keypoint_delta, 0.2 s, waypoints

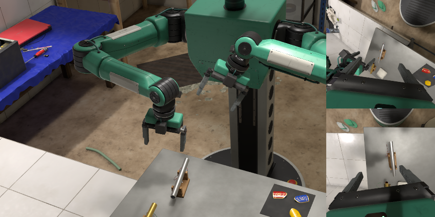R -112 1039 1236, -10 99 3, 95 11 -29, 110. L 68 921 1293, -49 87 -3, 85 48 -21, 110. Camera 1210, -7 59 81, 99 11 0

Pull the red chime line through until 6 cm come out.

done
